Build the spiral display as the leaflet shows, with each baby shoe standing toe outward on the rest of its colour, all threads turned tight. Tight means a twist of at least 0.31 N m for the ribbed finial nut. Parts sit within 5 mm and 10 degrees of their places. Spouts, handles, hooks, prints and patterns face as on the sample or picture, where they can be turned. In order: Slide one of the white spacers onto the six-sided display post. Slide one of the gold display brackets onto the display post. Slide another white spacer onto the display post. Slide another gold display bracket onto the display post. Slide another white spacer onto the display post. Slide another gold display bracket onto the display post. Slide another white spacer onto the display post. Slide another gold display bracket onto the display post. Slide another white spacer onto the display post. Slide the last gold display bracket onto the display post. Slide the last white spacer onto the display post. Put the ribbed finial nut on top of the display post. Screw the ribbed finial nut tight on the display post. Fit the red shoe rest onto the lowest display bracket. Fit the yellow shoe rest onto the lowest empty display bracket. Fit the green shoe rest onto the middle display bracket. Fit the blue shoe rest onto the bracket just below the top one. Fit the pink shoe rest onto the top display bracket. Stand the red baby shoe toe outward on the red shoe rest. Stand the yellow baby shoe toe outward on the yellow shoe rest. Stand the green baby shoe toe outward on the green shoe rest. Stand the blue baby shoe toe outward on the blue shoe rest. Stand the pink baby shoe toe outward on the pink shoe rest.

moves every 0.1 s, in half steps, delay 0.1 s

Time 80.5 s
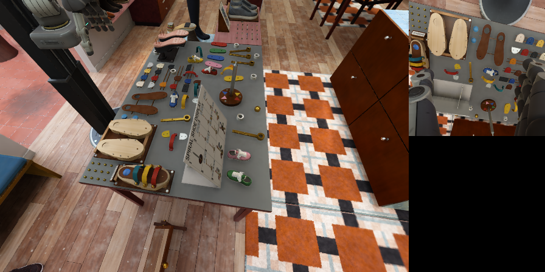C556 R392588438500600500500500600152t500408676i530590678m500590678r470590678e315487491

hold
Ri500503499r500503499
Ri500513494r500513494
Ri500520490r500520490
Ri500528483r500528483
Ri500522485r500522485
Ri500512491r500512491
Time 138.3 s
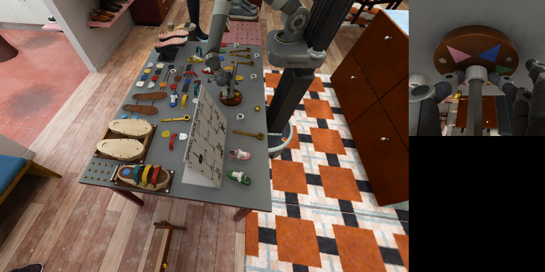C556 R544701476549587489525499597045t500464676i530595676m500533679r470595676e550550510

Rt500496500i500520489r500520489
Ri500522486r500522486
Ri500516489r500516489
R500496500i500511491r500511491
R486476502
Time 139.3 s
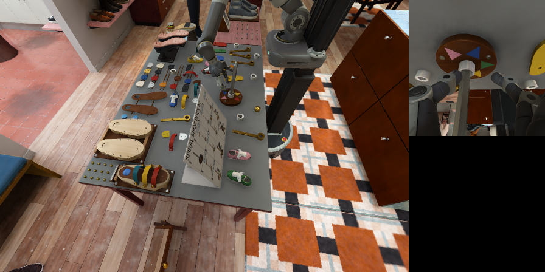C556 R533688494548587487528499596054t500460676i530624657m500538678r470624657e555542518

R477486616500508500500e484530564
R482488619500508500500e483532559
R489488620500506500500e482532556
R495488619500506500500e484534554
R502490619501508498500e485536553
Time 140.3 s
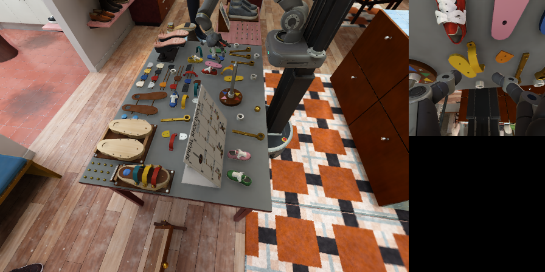C556 R533682557545587479543500590055t500460676i530624657m500539678r470624657e565541549

R549494611500508500500e496536551
R558498605501510498500e497536549
R566500601503510500500
R573502598502508501500
R579504593500508500500
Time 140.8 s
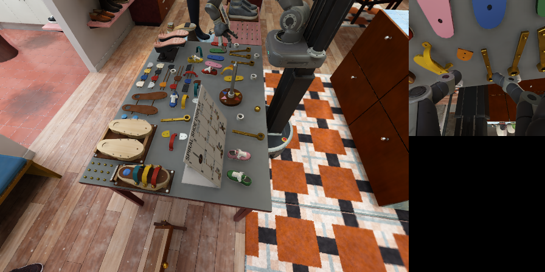C556 R551681589543587474551500586055t500460676i530624657m500539678r470624657e573542562

R584508589500508500500
R589510582500508500500
R593512576500508500500e513534548
R599518572502506501500e515536548
R601524569502506501500e512538545
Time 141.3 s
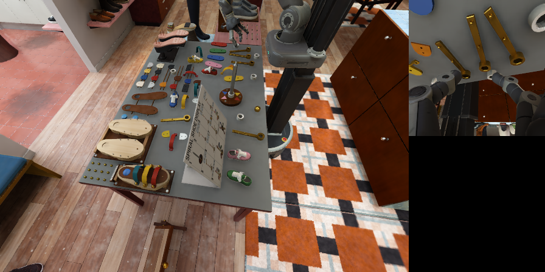C556 R577685610540587471558501582055t500460676i530624657m500539678r470624657e584545575

R601530562500508500500e509544546
R597536554501506498500e506546543
R579540541501504498500
R554534528502504501500
R526520511
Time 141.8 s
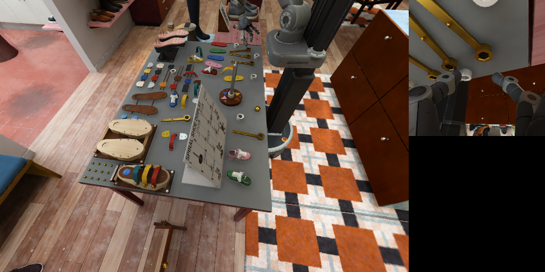C556 R597694622539587468562501578056t500460676i530624657m500539678r470624657e592552587

R509506501
hold
hold
hold
R503506500
R502526501
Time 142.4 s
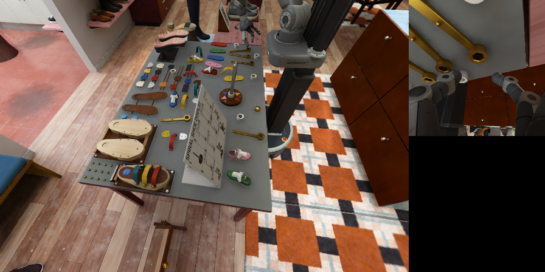C556 R597694622539587469562500578056t500460676i530624657m500539678r470624657e592553587

R502548504501498498500
R502554504
R503546502t500504500m500495500
R504534501t500512500m500488500
R503524500m500488500
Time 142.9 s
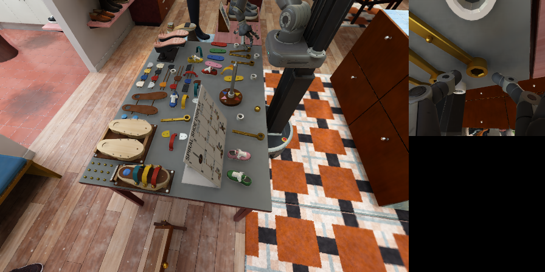C556 R597705623540586470561500579052t500461676i530624657m500536678r470624657e589562591

R503512500t500512500m500489500
R503504500t500506498i500498502m500489496r500499501
Rt500516494i500494505m500471488r500494505
Rt500526489i500493506m500457478r500493506
Rt500528489i500492506m500457479r500492506
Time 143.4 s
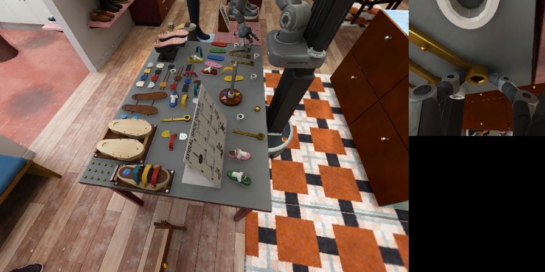C556 R597707623540587470561499579036t500469676i530621660m500528678r470621660e589563592

Rt500530488i500492506m500456479r500492506
R501488498i500492506r500492506
R498462496499498502500i500492505r500492505
R480438486499492502500i500492505r500492505
R454424472500482500500i500492505r500492505e461456448
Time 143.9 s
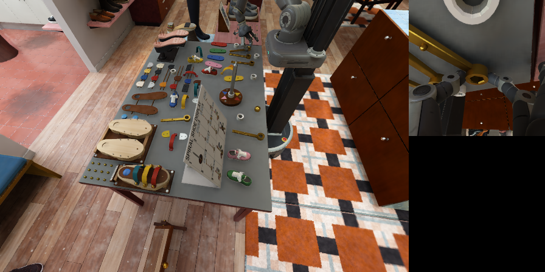C556 R596701622540587470560500580035t500469675i530609669m500528677r470609669e589556588

R433422460500474500500i500492505r500492505e452456437
R426424453500470500500i500492504r500492504e448460431
R426428448498470499500i500494503r500493503e450468433
R426432445498468499500e452474437
R427434441498466499500i500496502r500496502e456478437
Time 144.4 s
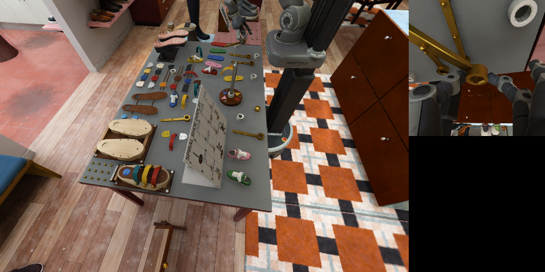C556 R574678609546587484534499594035t500469675i530598675m500528677r470597675e584539569

R429436438498466499500
R431438434498466499500
R434440434498464499500
R436444431500462500500
R441448424500462500500
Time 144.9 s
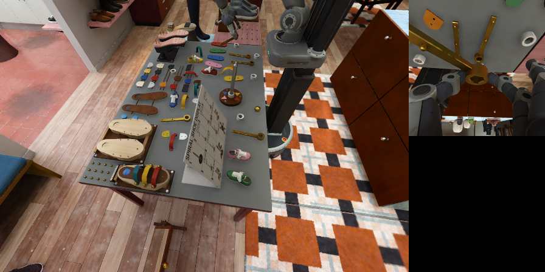C556 R555661591550587501499499600035t500469675i530595676m500528677r470594677e583527549

R444450419498462499500
R448452417498460499500
R452454415498458499500
R459456410498458499500e474506467
R464460406498458499500
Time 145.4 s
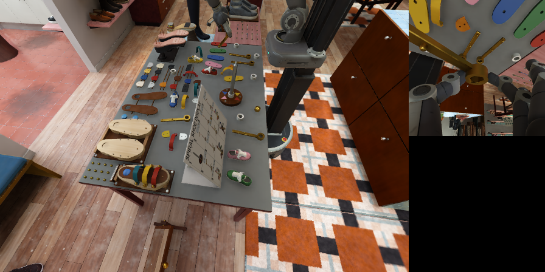C556 R541649570547587518464499593035t500469675i530595676m500528677r470594677e587520533

R470464403499456502500
R475468399499456502500
R482468397498456499500
R491472395498458499500
R497476393498458499500
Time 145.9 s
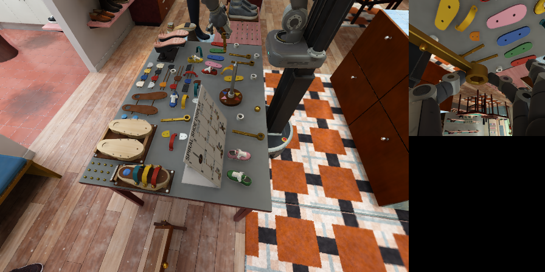C556 R533639542535587536429500570035t500469675i530595677m500528677r470594677e594515520

R503480392500456500500
R508482391500458500500
R517486389498458499500
R523488391498458499500
R528490390498460499500
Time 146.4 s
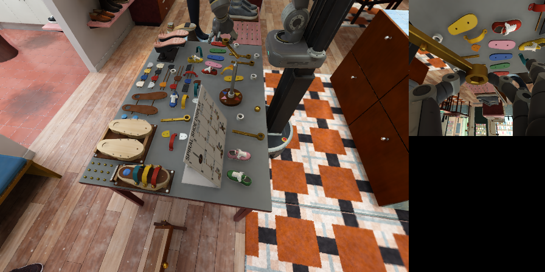C556 R535633509515586548405500531035t500469675i530595677m500528677r470594677e602512511

R531494390497462500500
R536498391497462500500
R542502392498462499500
R541506404498466499500e448518480
R534506424498474499500
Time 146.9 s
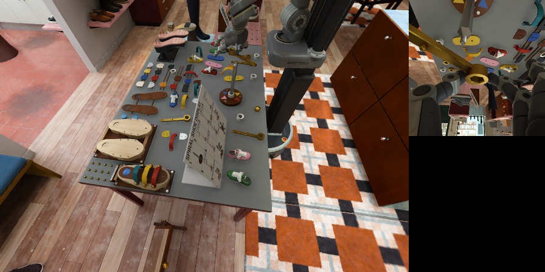C556 R543633480497586550400500494035t500469675i530595677m500528677r470594677e604512504

R523506453498484499500
R512504479
hold
hold
hold
